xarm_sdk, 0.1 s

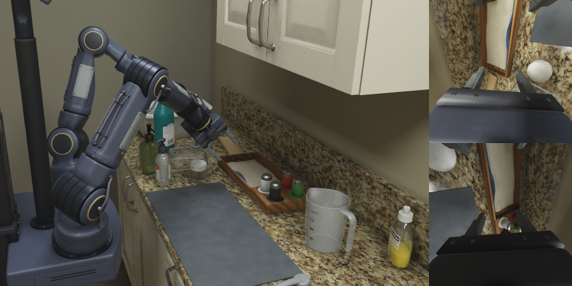R 565 74 152, 65 0 -76, 76 0 65, 70. L 564 196 153, 64 0 -77, -77 0 -64, 70. Base. Camera 3 -1282 717, 34 88 -35, 94 -35 2
right.set_servo_cartesian([565.3, 73.6, 152.4, 139.5, 0.0, 89.8])
right.set_gripper_position(540)
left.set_servo_cartesian([564.1, 195.9, 152.6, -139.9, 0.0, -90.1])
left.set_gripper_position(540)
base.move(0.0, 0.0, 0.0)

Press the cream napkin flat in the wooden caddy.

finish()
